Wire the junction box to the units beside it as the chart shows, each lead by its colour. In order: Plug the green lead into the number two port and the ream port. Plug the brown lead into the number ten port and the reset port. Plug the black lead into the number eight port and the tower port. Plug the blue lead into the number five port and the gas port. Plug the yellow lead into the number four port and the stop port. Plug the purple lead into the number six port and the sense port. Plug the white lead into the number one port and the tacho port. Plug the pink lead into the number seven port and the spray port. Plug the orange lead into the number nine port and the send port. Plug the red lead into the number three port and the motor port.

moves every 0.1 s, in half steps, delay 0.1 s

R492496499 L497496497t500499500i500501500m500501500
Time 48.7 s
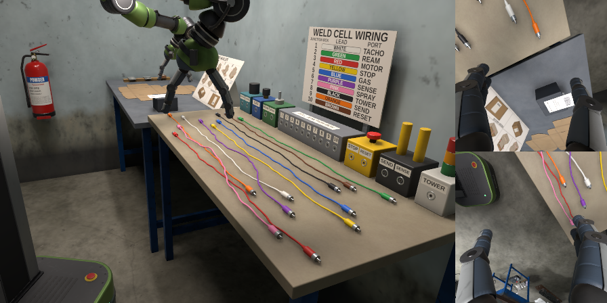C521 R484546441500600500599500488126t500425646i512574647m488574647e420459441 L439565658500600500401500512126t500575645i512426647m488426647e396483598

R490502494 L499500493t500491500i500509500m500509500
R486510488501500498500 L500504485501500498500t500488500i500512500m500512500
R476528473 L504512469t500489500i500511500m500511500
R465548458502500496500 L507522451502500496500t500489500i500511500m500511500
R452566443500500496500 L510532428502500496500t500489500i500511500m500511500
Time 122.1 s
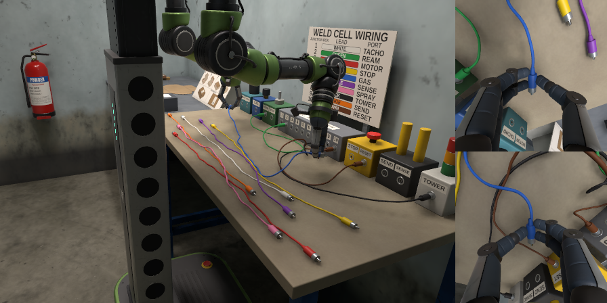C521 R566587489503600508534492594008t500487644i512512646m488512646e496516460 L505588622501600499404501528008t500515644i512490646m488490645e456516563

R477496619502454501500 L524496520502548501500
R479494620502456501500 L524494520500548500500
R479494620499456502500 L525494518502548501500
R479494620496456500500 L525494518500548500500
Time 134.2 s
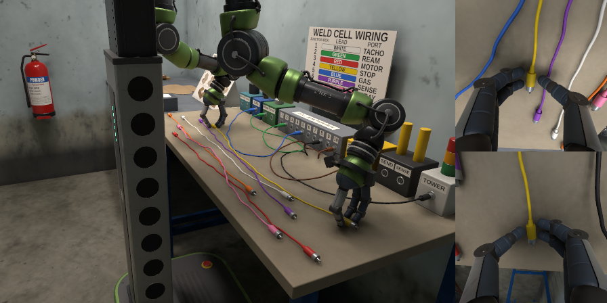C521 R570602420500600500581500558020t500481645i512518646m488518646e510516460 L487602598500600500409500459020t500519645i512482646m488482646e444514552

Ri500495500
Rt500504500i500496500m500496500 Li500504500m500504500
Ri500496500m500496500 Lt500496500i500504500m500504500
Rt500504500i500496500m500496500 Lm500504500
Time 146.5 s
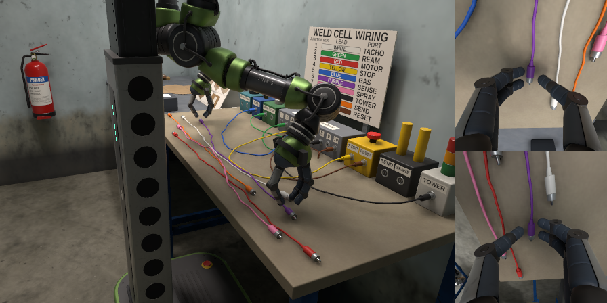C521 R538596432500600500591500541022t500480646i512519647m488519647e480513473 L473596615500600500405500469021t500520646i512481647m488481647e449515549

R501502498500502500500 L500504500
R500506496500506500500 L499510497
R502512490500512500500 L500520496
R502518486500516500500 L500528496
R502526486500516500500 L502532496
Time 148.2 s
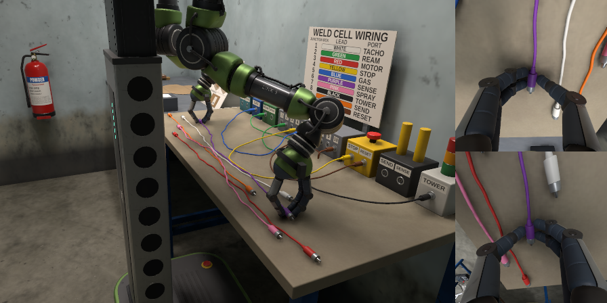C521 R538602429499600500595501530012t500483646i512512647m488512647e485515472 L472602614499600500405499469013t500517645i512487647m488487646e450515551

Rt500518492i500488494m500488494 Lt500494498i500504499m500504499
Rt500528485i500480490m500480490 Lt500483492i500513494m500512494
Rt500530483i500478488m500478488 Lt500472485i500521490m500520490
Lt500471484i500522489m500521489
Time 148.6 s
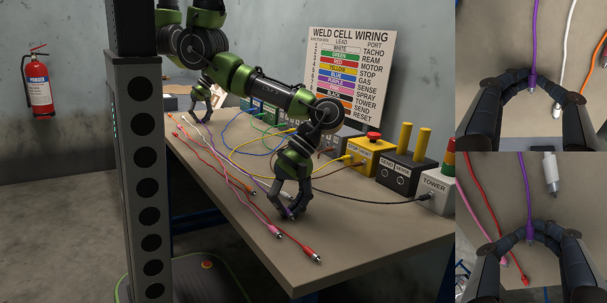C521 R538602429500600500595500531008t500485644i512510645m488510645e485515472 L473602614499600500405499469009t500515644i512489646m488489645e450515551

R502508501t500528485 L500508500
R502496501 L500500500
R504480502 L503484499
R509450504500498500500 L507456499501500498500
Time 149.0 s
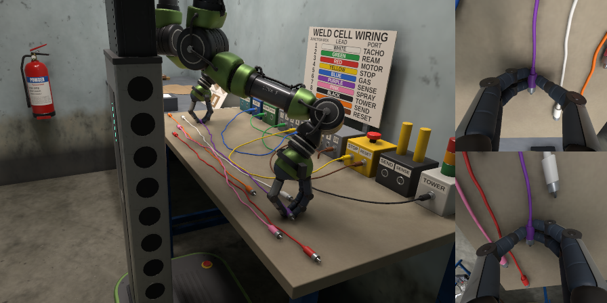C521 R539602429500600500595500531007t500486644i512510645m488510645e485515472 L473602614500600500405500469007t500514644i512490645m488490645e450515551

R516422507500492500500t500523489i500483492m500483492 L515428496502504496500
R530424511500480500500t500519492i500485494m500485494 L532426477501514494500t500478489i500518492m500517492
R543444517500466500500t500522489i500483492m500483492 L552438458501526492500t500479491i500516493m500515494
R553468519500458500500t500525487i500480490m500481490 L571462440501536492500t500477488i500519491m500517492
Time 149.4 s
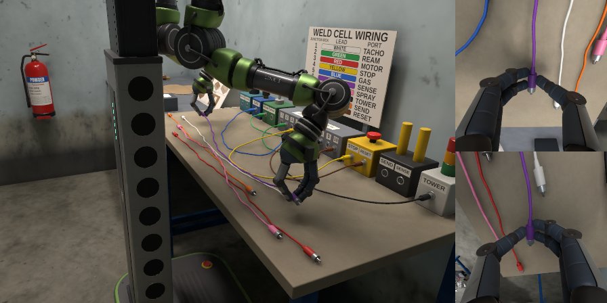C521 R542592430500600500593500537008t500486644i512510646m488510646e483514472 L476592613502600501404502473008t500514644i512489646m488490645e447515548

R558484522502454501500t500520491i500484493m500484493 L582480429501542492500t500474486i500521490m500520490
R561492521502452501500t500519491m500485493 L588490426500544489500t500473485i500522489m500521489
R561494521500450500500 L588494426499544488500
R560496523501450498500 L588496426499544488500
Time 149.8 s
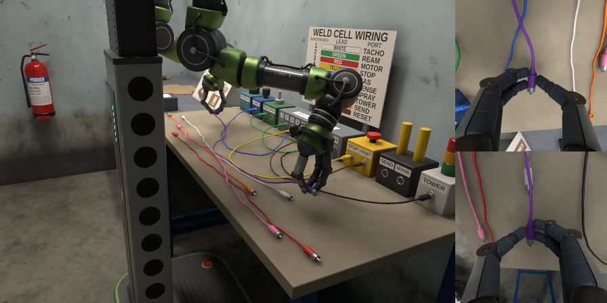C521 R551589434499600500581501559008t500486644i512510646m488510646e485515469 L490589602506600501400506495008t500514644i512489646m488489645e440513548

R558496522501450498500 L586496425498546490500
R560496523501452498500 L587496423498546490500
R560496523500452500500 L589496424497546492500
R560496523500452500500 L590496422495546491500
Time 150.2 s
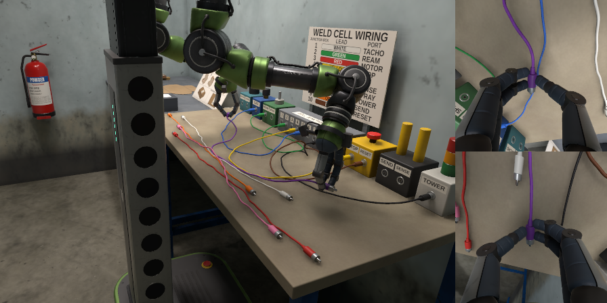C521 R561588437500600500561500579008t500486644i512510646m488510646e488516466 L504588590511599498403511520007t500514644i512489646m488490645e436514555

R560496523500450500500 L592496423496546494500
R558496522501450498500 L592496423496546494500
R558494522501450498500 L590496422497546497500
R558494522501452498500 L590496422496546498500
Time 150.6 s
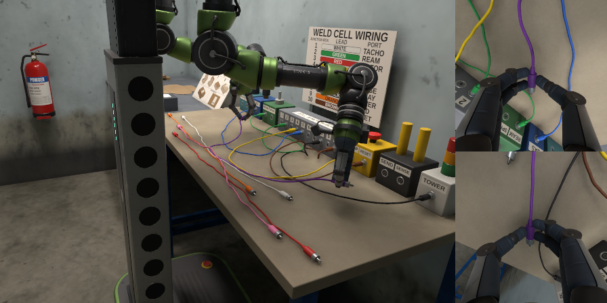C521 R571587441500600500537500593008t500486644i512510646m488510646e493516464 L519587578513599494411514544007t500514644i512489646m488490645e442515562

R558496522500452500500 L590496422498546499500
R561496521500452500500 L589496424501546503500
R560494523501452498500 L589494424503546503500
R558494522501450498500 L589494424505544504500t500475488i500521490m500519491
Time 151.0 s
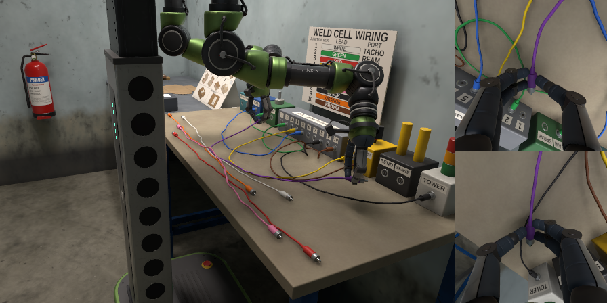C521 R581587444499600500511500599008t500486644i512510646m488510646e498516463 L534587565510599491426514565008t500514644i512489646m488489645e454516565

R558494522501450498500 L586494425508544506500t500481491i500516492m500515493
R558494522501450498500 L583494428511542509500t500481492i500516493
R558494522501452498500 L579494430517540512500
R558496522500452500500 L578496434519538511500
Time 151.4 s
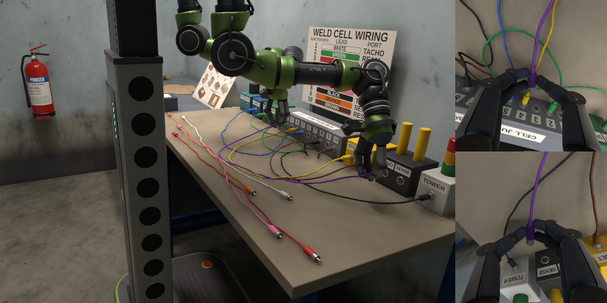C521 R591586448500600500483500599008t500486644i512510646m488510646e502516463 L548586553504600494443507582008t500515644i512489646m488489645e470516562

R560500523500454500500 L575502440519536511500
R559516524500460500500 L570518457516528507500
R557534524501470498500 L562534475513520506500t500479490i500517492m500516493
R546540520 L547540493509512504500t500477488i500519491m500518492
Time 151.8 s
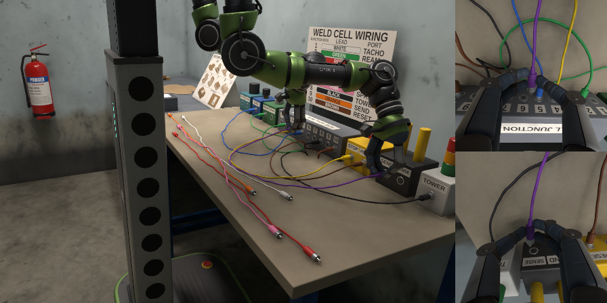C521 R601587452499600500459500591008t500486644i512510646m488510646e508516463 L560588544498600505459495591008t500515644i512489646m488489645e488511554

R532534517t500521490i500481491m500482492 L530534502t500474486i500522489m500520490
R515522511t500524488i500479489m500480490 L515520505t500473485i500523488m500521489
R506510505t500519492i500483492m500484493 L505510504501500498500
Lt500478489i500519491m500517492
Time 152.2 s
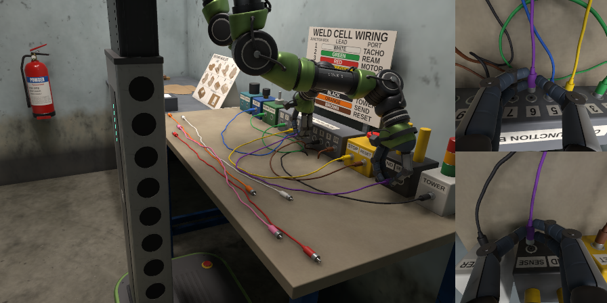C521 R607593454499600500455500589007t500486644i512510646m488510646e515516464 L566593544496600508463491593007t500514644i512489646m488489646e498506550

Lt500482492i500516493m500515494
Ri500484492
Lm500515493
hold
hold
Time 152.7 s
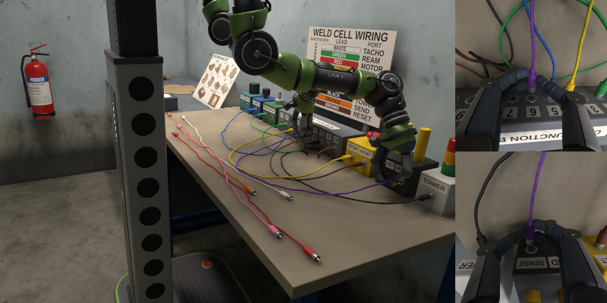C521 R607593454500600500455500589008t500486644i512510646m488510646e515516464 L566593544497600508463491592008t500514644i512489646m488489646e499506550

hold
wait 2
R495498502 L497498503
hold
hold
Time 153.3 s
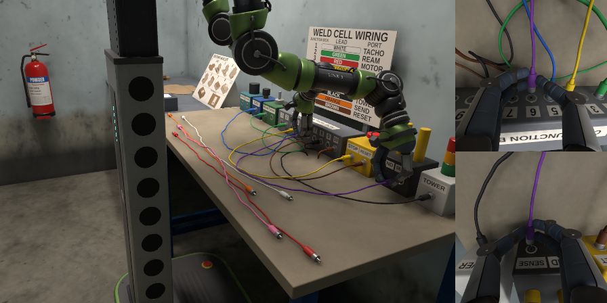C521 R607593454500600500455500589008t500486644i512510646m488510646e515516464 L566593544497600508463491592008t500514644i512489646m488489646e499506550

hold
R503500503500496500500 L502500505
R508504506500492500500 L509502509
R510504507501492498500 L511504509
R510502507 L509502509
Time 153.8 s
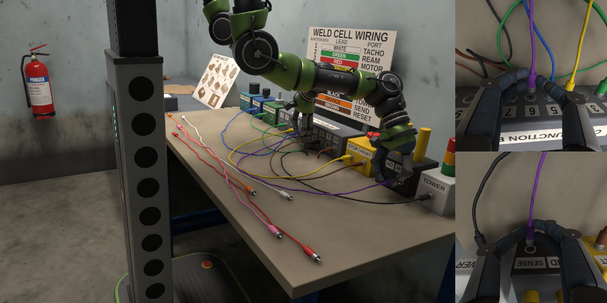C521 R607594454500600500453500588008t500486644i512510646m488510646e516515464 L566594545497600508463491592008t500514644i512489646m488489646e499506550

R506500505 L508500506
R506498505500498500500 L506498505
R505498504 L505498504
R505498504 L505500504
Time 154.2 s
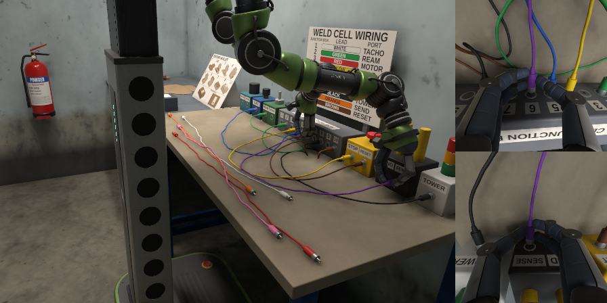C521 R609594455500600501451500587007t500486644i512510646m488510646e517515464 L568594546497600508463491592008t500514644i512489646m488489646e501504550

R505498504 L505498504
R506498505t500521490i500481491m500482491 L506498505
R506498505t500524488i500479489m500480490 L506498505t500479490i500519491m500517492
R508496506t500527486i500477488m500478488 L508498506t500476487i500521489m500520490
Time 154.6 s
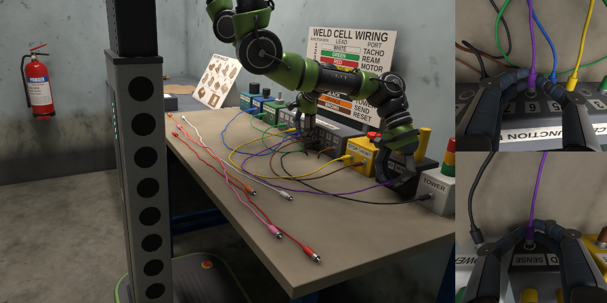C521 R610594455500600501451499587007t500486644i512510646m488510646e518515464 L569594546496600508463491593008t500514644i512489646m488489646e503504550

R511496505 L510496507t500473485i500523488m500522489
R515496507t500526486 L512496508
R516494507 L512496508t500474486
R518494508 L514496508
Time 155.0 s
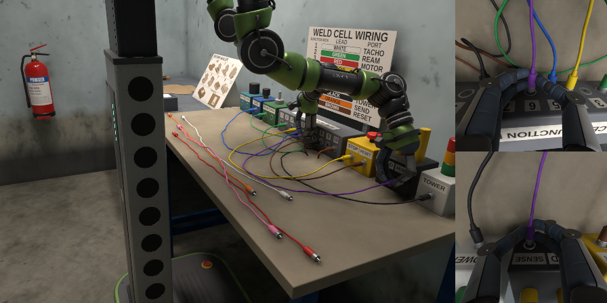C521 R610594456499600500451499587007t500486644i512510646m488510646e519515465 L569594547496600508463491593008t500514644i512489646m488489646e504503550

R520494509 L517496510
R524496511 L519496511
R526496511 L521496512
R522496510 L522498510
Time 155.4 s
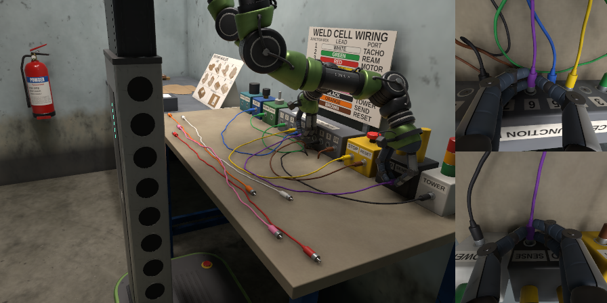C521 R611594456499600500451499587007t500486644i512510646m488510646e521515465 L570594547496600508463491593008t500514644i512489646m488489646e505502550

R514496508t500527484i500478489m500479489 L512498508t500473485i500522489m500522489
R506496505 L505498502
R499498502 L498500499
R495498502 L495500498
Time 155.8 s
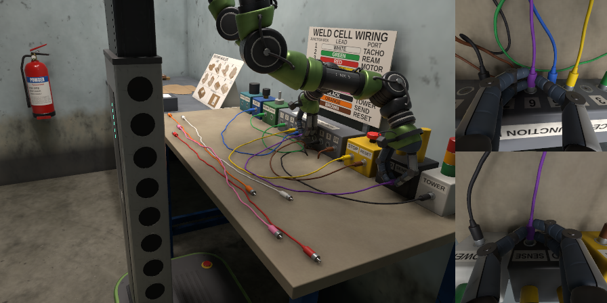C521 R611594456499600500451499587007t500486644i512510646m488510646e521514465 L570594547496600508463491593007t500514644i512489646m488489646e506502550

R497498503 L497500501
R500498504 L501498503
hold
hold
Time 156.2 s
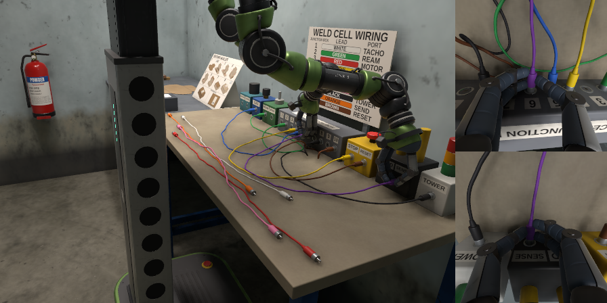C521 R611594456500600500451499587007t500486644i512510646m488510646e520515465 L570594547496600508463491592007t500514644i512489646m488489646e504503550

hold
Rt500514493i500489495m500489495 Lt500486494i500512495m500511495
Rt500499500i500499500m500499500 Lt500501500i500501500m500501500
Rt500499500i500501500m500501500 Lt500501500i500499500m500499500
Rt500498500i500503500m500503500 Lt500502500i500499500m500499500
Rt500498500i500504500m500504500
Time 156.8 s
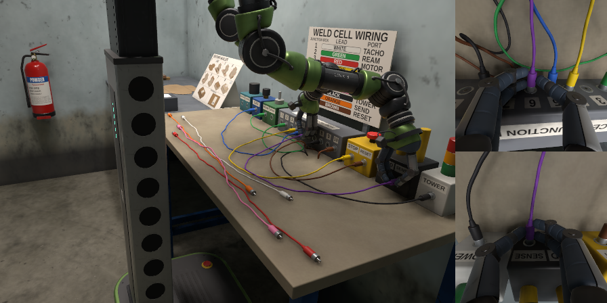C521 R611594456500600500451500587011t500483644i512512646m488511646e520515465 L571594547497600508463491592012t500516644i512487646m488487647e505503550

Rm500503500
hold
R497498501
R494492499 L494494499i500501499m500500499
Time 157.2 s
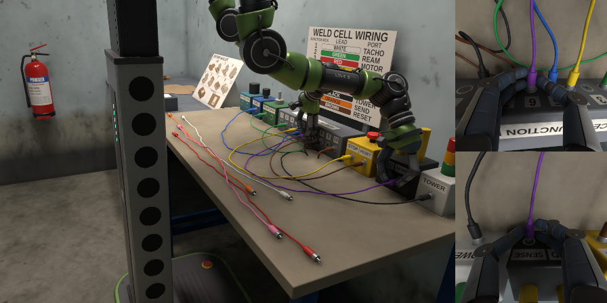C521 R612594457500600501451499587016t500482644i512515646m488514646e520515465 L571594548497600508463491592013t500517644i512486646m488486646e505503550

R490482498 L490484498
R483464494500504500500 L483466499498498499500
R472444490500508500500i500503500m500503500 L472446505496494498500t500498500
R460442482498518499500m500504500 L455444517493486497500t500499501i500497501m500497501
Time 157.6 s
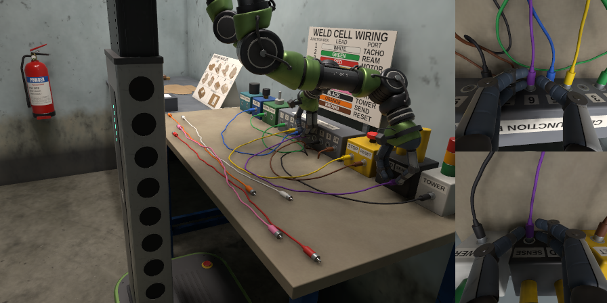C521 R610591456500600501452499588016t500482644i512515646m488514646e518515465 L570591547497600508462492592012t500517644i512487646m488487646e502504550

R446460478498530499500t500499501 L433460536491476496500t500501501i500496501
R439480475500540500500m500502501 L420480552485468493500t500502501m500497501
R433494472500546500500t500499501i500501501 L414494560483462490500
R432500472499548502500 L413500562482460487500t500502500
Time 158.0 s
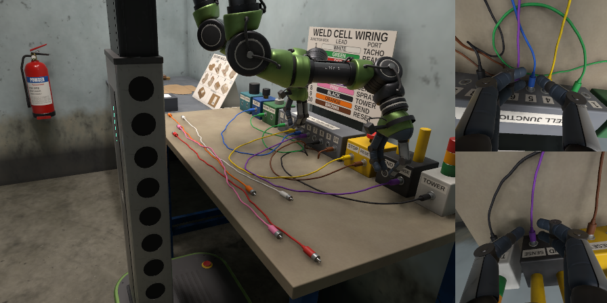C521 R602585452501600500467500594020t500481645i512518646m488518646e511516464 L560585552499600501450499587016t500517645i512484646m488484646e489511556

R432500472499550502500i500501500 L411500561482460487500i500499500m500499500
R430502471499550502500 L409500562483460488500t500501500
R431500469500548500500 L406502563486458487500
R431502469500548500500 L403502564492458490500i500499500m500499500
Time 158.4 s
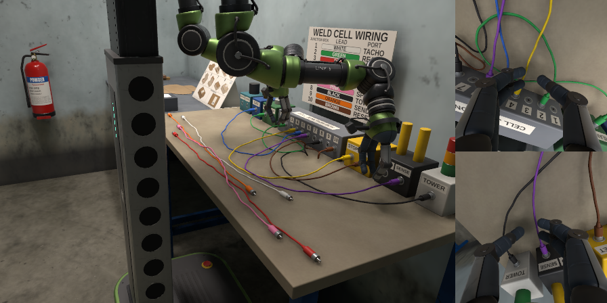C521 R591585447500600500494500600021t500480645i512519646m488519647e505516463 L546585562507599492433511573018t500518645i512483647m488483647e471516563

R431500469500548500500 L400502567493456492500
R430502471499548502500 L398502566495454496500
R430502471499548502500 L397502568497454497500
R430502471499548502500 L398502566500454500500t500501500
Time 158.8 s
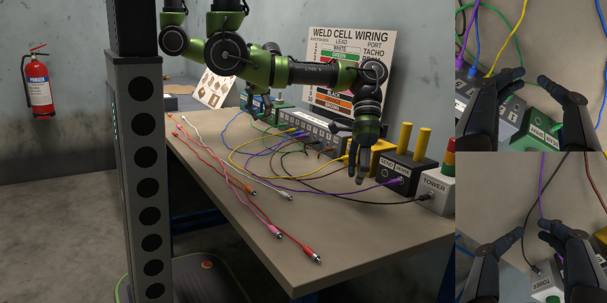C521 R580586442501600500521500598021t500480645i512519646m488519647e499516463 L530586573514598490417517553019t500518645i512482647m488482647e453516564

R431502469499550502500 L398502566502454501500
R431502469499550502500 L398502566503454503500
R431502469500548500500 L398502566502454505500
R431500469500548500500 L400502567504454506500
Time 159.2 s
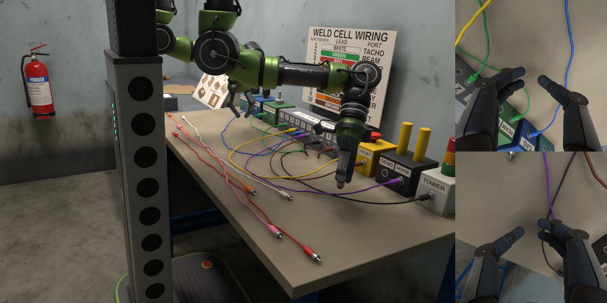C521 R569586437500600500547500588021t500480645i512519646m488519647e494516464 L514586584516599494406517531020t500519645i512482647m488482647e441515560

R431502469500548500500 L401502565503454508500
R431500469499548502500 L401502565503454508500
R430502471499548502500 L401502565502456510500
R429504468499548502500 L402504566502456510500
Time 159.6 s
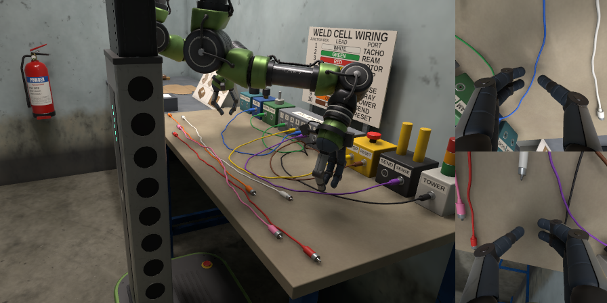C521 R558586432500600500569500573021t500480645i512519646m488519647e489516466 L498586595513599499401513505020t500519645i512482647m488482647e436513552

R425506466499548502500 L402506566501456512500
R425508466500546500500 L409510562499460513500
R426512469500540500500 L421512554499466513500
R435514473500532500500 L439514543499474513500
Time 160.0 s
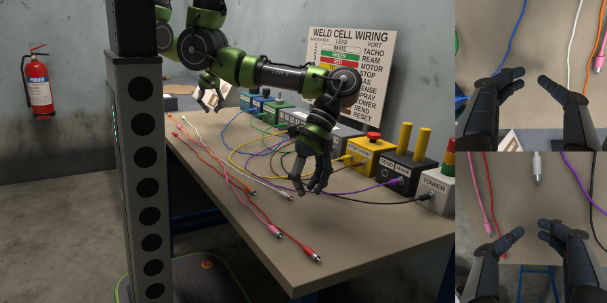C521 R546587427500600501585500552021t500480645i512519646m488519647e485515470 L483587605508600501402508482020t500519645i512482647m488482647e440513545

R451512478499522502500 L456512531500482511500
R469508486499514502500 L471508520
R484504493 L486504511500494504500
hold
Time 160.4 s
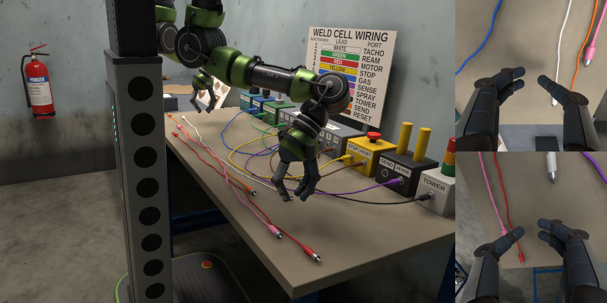C521 R539589424500600501591500541021t500480645i512519646m488519647e483514474 L476589610503600500404503472020t500519645i512482647m488482647e445514545

R496500498
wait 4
R501500498 L501500498
hold
L501500498
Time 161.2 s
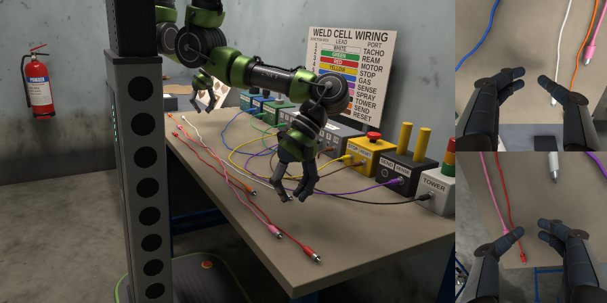C521 R538589424500600500592500540021t500480645i512519646m488519647e483514475 L476590611502600501404502471020t500519645i512482647m488482647e445514545

R501500498
hold
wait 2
B500504505
B499516518
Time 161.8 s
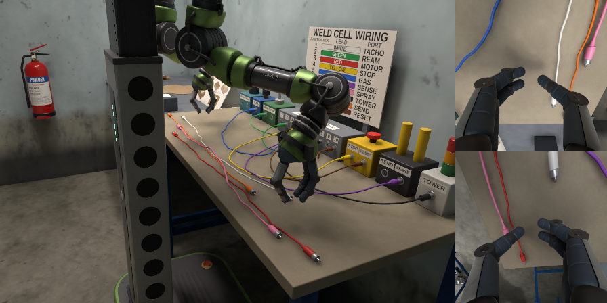C521 R539589423500600500592500540021t500480645i512519646m488519647e484514474 L476590611502600501404502471020t500519645i512482647m488482647e445514545

B498531533
B497539541
B497537540
R494496506 B498527528
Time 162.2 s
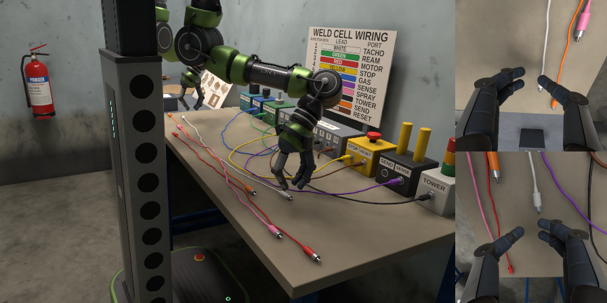C521 R540590443499600500587500549021t500480645i512519646m488519647e481514486 L459590623502600501408502462020t500519645i512482647m488482647e437514554

hold
hold
hold
hold
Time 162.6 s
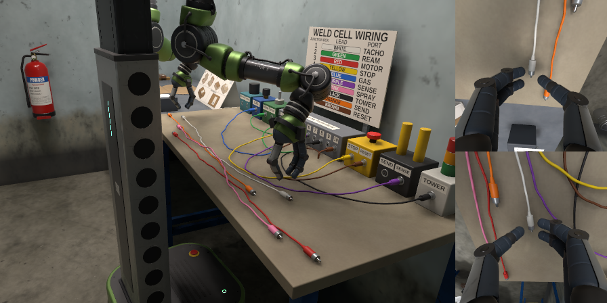C521 R540589450500600500585500552021t500480645i512519646m488519647e479514493 L452590627502600501409502459020t500519645i512482647m488482647e430514558

hold
hold
hold
hold
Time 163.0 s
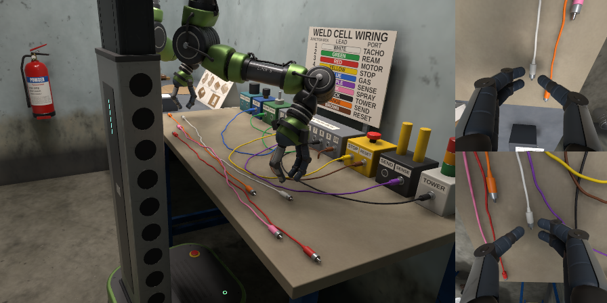C521 R540589450500600500585500552021t500480645i512519646m488519647e479514493 L453590627502600501409502459020t500519645i512482647m488482647e431514558

hold
hold
hold
hold
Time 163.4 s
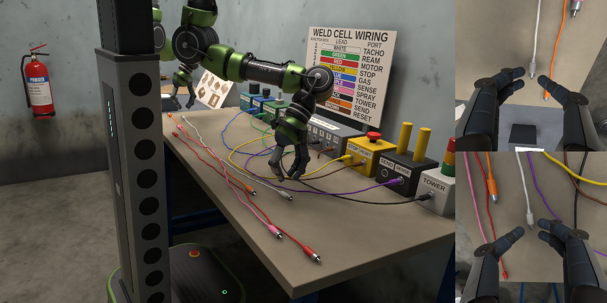C521 R540590450500600500585500552021t500480645i512519646m488519647e479514493 L453589627502600501409502459020t500519645i512482647m488482647e431514558

hold
R496510502 L496514502
R495522504 L495526504499500502500
R495532504 L494534501
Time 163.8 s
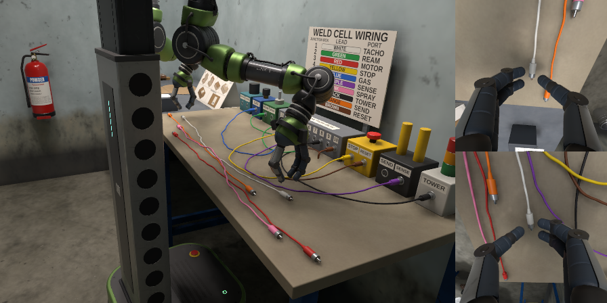C521 R540590450500600500585500552021t500480645i512519646m488519647e479514493 L452591627502600501409502459020t500519645i512482647m488482647e431514558

R498534503 L494534501498500503500
R498526503 L497524501
L498514503
hold
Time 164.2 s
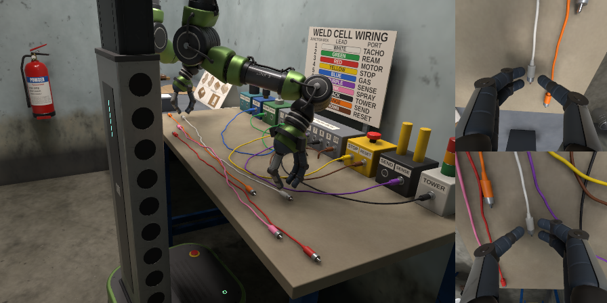C521 R540595451499600500585500552021t500480645i512519646m488519647e479514493 L452595627500600500409500459020t500519645i512482647m488482647e432514560

L497502501
hold
hold
hold
R499508497498498499500 L500508496
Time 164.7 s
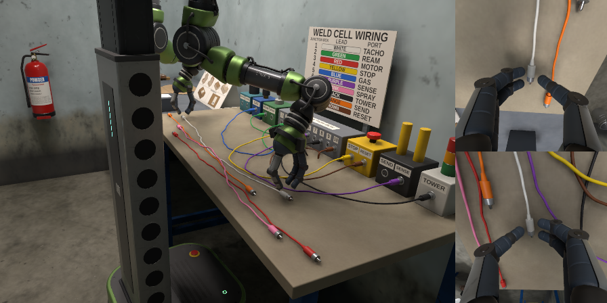C521 R539596451500600500585500552021t500480645i512519646m488519647e479514493 L452596628500600500409500459020t500519645i512482647m488482647e432514561

R497516498498494499500 L501516494500498500500
R497528498500492500500 L501528491
R497538498500492500500 L500536493
R498538496 L501536494
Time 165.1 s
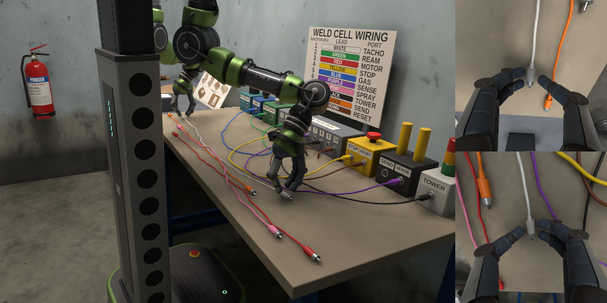C521 R539599451500600500584500555021t500480645i512519646m488519647e479514493 L452599627500600500409500458020t500519645i512482647m488482647e432514561

R497534498 L500530496
R498522499 L501518498
Li500499500
Rt500504500i500496500m500495500 Lt500497501i500504501m500504501
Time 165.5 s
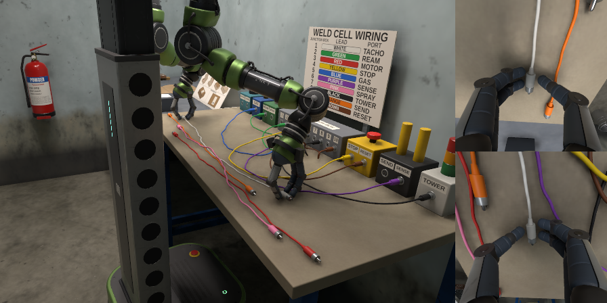C521 R539602450500600500583500556021t500481645i512519646m488519646e481514492 L452602626500600500409500458020t500519645i512482646m488482646e433514562

hold
hold
Rt500504500i500496500m500496500 L498514499t500495500i500506500m500506500
Rm500496500 Lt500494500i500506500m500506500
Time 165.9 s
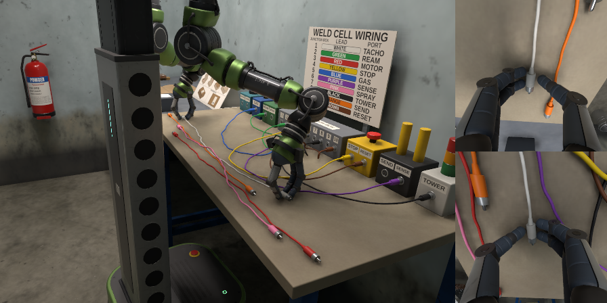C521 R539602450500600499583501556017t500482645i512516646m488515646e481514492 L452602626500600500409500458018t500519646i512484647m488484647e433515562

Ri500496500m500496500 Li500506500m500506500
Rt500504500i500496500m500496500 Lt500494500i500506500m500506500
Rm500496501 Lt500494498i500505498m500505498
Rt500499500i500496500 Lt500482492i500514494m500513494
